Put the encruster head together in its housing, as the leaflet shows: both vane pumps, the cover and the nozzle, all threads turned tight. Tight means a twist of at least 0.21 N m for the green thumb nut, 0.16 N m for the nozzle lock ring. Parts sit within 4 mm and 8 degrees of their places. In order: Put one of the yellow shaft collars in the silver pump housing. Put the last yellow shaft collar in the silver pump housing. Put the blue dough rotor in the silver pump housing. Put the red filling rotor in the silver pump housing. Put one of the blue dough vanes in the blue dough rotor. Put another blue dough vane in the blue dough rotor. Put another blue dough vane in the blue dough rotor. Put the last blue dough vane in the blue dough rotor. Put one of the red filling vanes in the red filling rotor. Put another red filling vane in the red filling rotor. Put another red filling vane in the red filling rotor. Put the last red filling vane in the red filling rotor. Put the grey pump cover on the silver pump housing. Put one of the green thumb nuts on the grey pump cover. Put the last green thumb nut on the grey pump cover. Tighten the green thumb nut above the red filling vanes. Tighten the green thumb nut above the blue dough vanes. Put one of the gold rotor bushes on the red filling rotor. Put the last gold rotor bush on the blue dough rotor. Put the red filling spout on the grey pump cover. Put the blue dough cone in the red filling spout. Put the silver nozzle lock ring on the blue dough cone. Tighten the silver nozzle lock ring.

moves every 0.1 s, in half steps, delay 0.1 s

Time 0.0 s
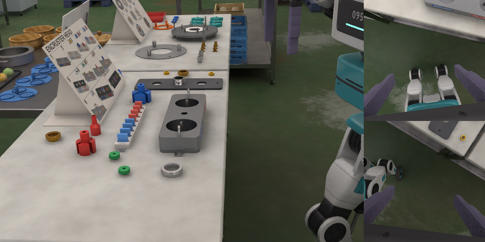C525 R583583690500600500474500597128e562531620 L559592553500600500474500597128e596535488

hold
R512502503500500493500
R533504508502502479500
R560500512504504462500
R586490513504506445500
R596472508503510435500e464554514
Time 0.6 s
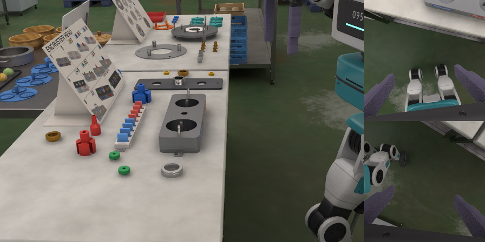C525 R593583692521598502477503597128e559535621 L559592553500600500474500597128e596535488

R593452498505512433500e464558510
R582432483505516433500e465564505
R566418467505518433500e469566503
R545406451505522433500e473570496
R525400432507526437500
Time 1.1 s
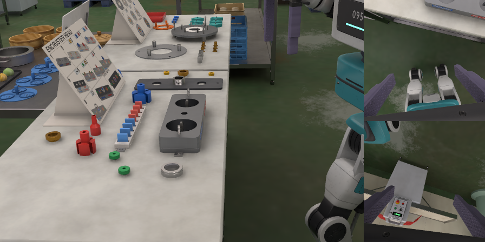C525 R615566688574567498495509599128e550551623 L559592553500600500474500597128e596535488

R503404417508528442500
R484412407509530451500
R467428400512530457500e492560480
R456448395512530465500e496556473
R450466389514528473500e499556473
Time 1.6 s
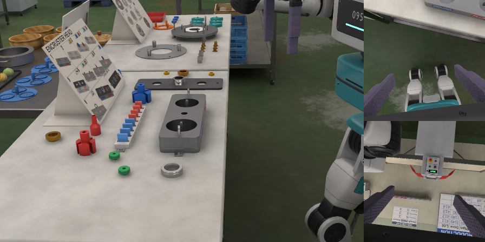C525 R611542663594527479523495597128e545569619 L559592553500600500474500597128e596535488

R446482388515528479500e503550471
R446502388517528485500e504556481
R447518389520526492500e500590517
R451532391520524499500e500620582
R456548395520522506500e508616634
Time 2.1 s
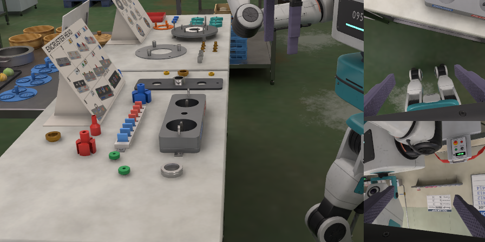C525 R597541633590518460543474586128e546587615 L559591552500600500474500597128e596535488

R458564399520520514500e518582651
R462576404523516520500e524542639
R465588413525514527500e524506628
R466598426525512534500e521478608
R465604442523508540500e519460593
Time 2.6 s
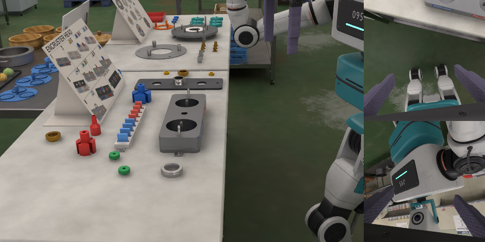C525 R587561606578542454560466572128e550605650 L559592552500600500474500597128e596535488

R462606457524504546500e514448572
R456604475525502549500e513442559
R451600493524498550500e514440553
R444592511526496551500e517440550
R439584526526494551500e518442541
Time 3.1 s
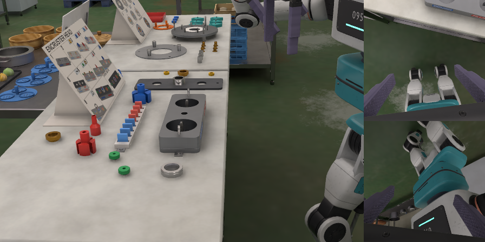C525 R575589598552579468573479565128e554592668 L559592553500600500474500597128e596535488

R432576539527492552500e521446541
R427570550527490552500e523454540
R426570559527488550500e531462543
R427574561524488546500e539466549
R447572546519492532500e535476541
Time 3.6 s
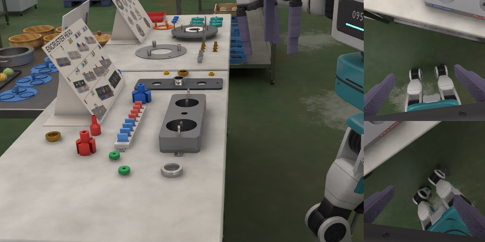C525 R555610611510599494572497569128e560579679 L559592553500600500474500597128e596535488

R478568521509496516500e525492527
R496550502e513506513
R501526498e505506506
R501510498
hold
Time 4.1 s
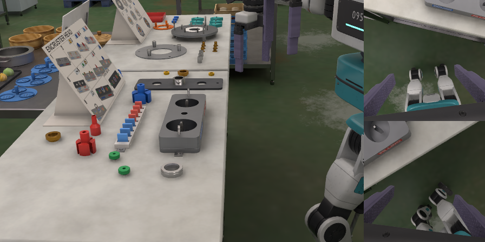C525 R551624615499600500570500571128e565577686 L559592553500600500474500597128e596535488

hold
hold
B500500498
B500500491
B500500482
B500500473
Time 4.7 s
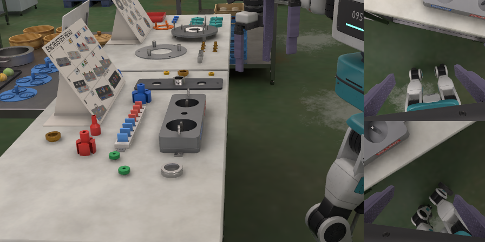C525 R551624617499600500572500570128e567577687 L559592554500600500476500597128e595535489

R501500503 B500500465
L499500502 B500500457
B500500450
B500500443
B500500437
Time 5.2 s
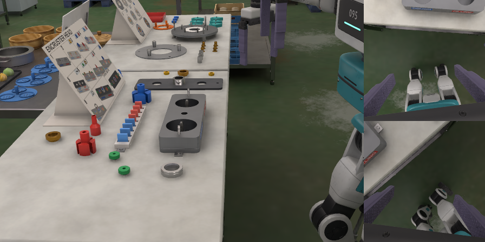C525 R558624630499600500581500559128e584577698 L556592567500600500489500599128e583535498

R502500501498502499500 L502500501 B500500431
B500500427
R502500501500500500500 B500500424
R500500500 B500500421
B500500420
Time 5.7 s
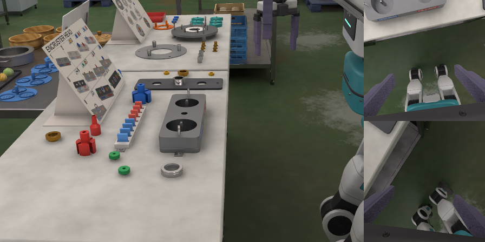C525 R578624655500600500595500532128e618577711 L558592595500600500519500598128e564535518

B500500419
B500500420
B500500421
B500500423
B500500427
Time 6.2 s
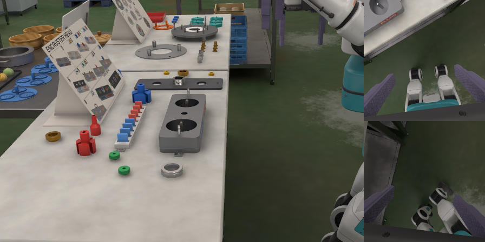C525 R605624673500600500600500502128e661577714 L567592622500600500548500588128e550535547

B500500432
B500500437
B500500442
B500500449
B500500456
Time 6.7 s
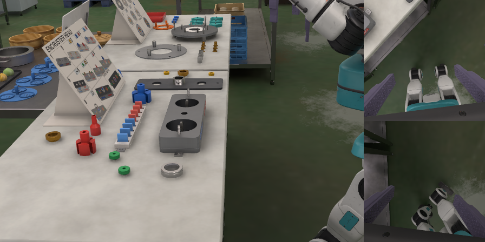C525 R629624681499600500597501477128e695577706 L581592640500600500568500573128e546535573

R498500499 L498500499 B500500464
B500500473
B500500482
B500500490
R497500501 L498500499 B501500499
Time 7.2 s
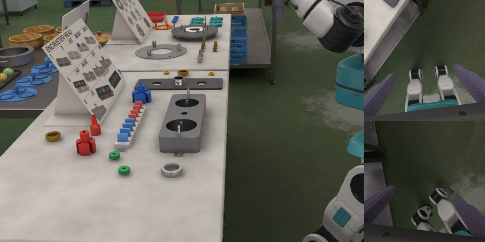C525 R641624682500600500594500467128e711577699 L588592647500600500576500565128e546535586

B504500509
B508500520
B513500530
B517501539
R497500501 L497500501 B521501547
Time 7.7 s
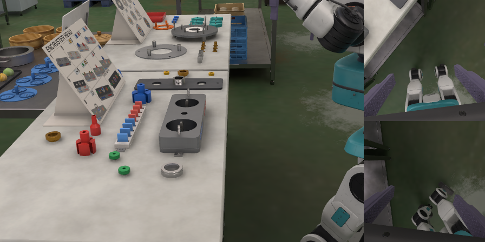C525 R631624684500600500596500473128e702577705 L580592646500600500571500571128e543535583

B524501555
R498500499500498500500 L498500499 B527501562
B530502568
B532502572
B533503576
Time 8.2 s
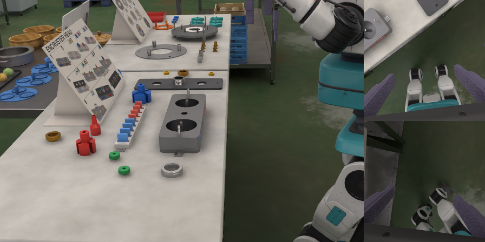C525 R595624687500600500600500497128e662577723 L555592638500600500553500585128e534535569

B534503578
R498500499 B534502579
B534502578
L500500500 B533502576
B532502573
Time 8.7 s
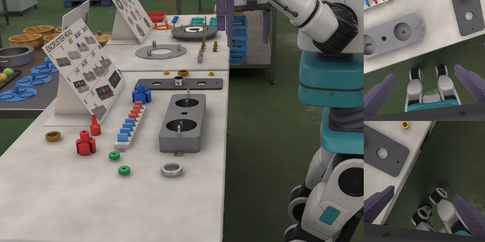C525 R551624678500600500596500527128e604577732 L527592620500600500525500597128e527535548

B530502569
B528502563
B525502557
R502498501 B521501549
B517501540
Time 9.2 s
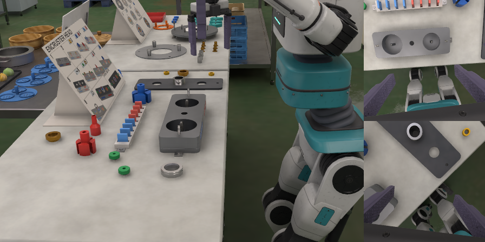C525 R517624661500600500587500550128e554577727 L509592599500600500501500600128e527535528

B513500531
R502500501 L502500501 B509500521
L501500503 B505500511
R503500502500502500500
hold
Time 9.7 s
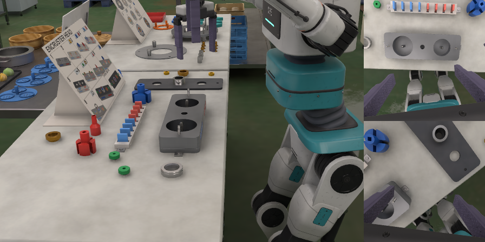C525 R507624654500600500582500557128e535577721 L504592591500600500492500600128e528535521

hold
L500500500
hold
hold
R492506519500500500460 L498506482
R483512539500500500460 L494514459
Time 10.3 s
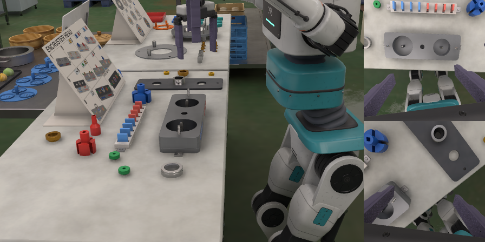C525 R507624655500600500583500556128e535577721 L504592591500600500492500600128e528535521

R473520564500500500460 L487524433
R464524585 L484532414
R458530597500500500460 L483536401e520528417
R457532602502500501460 L482536396e527530417
R457534602502500501460 L480538394e531534422
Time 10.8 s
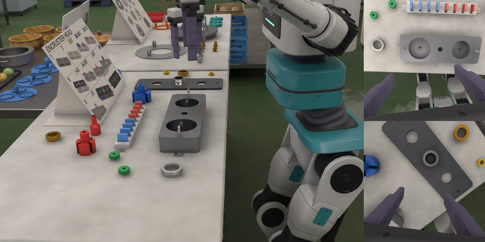C525 R498630676500600499583500556076e547580728 L500600569500600500492500600128e531541504

R457534602502500501479 L482538396
R455536602 L482538396
R457538602 L482538396
R457540599 L480538394
R457542599 L483536394e544532450
